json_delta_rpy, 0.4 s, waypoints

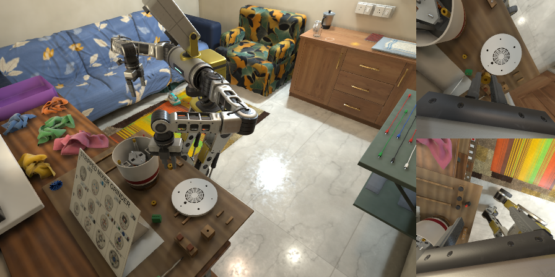R 300 -121 289, 0 0 -100, -71 -70 0, 102. L 371 426 247, 0 1 -100, -82 58 1, 21. Base. Camera 546 1040 927, -37 -65 -67, -86 52 -3

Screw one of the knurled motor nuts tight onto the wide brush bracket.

{"right": {"position": {"x": 0.1, "y": 0.0, "z": -0.1}}, "left": {"position": {"x": 40.3, "y": -92.3, "z": -9.4}, "rotation": {"roll": -0.2, "pitch": -0.1, "yaw": 31.3}, "grip": 0.00}, "base": {"forward": -0.2, "left": 0.0, "turn_left": 0.0}}
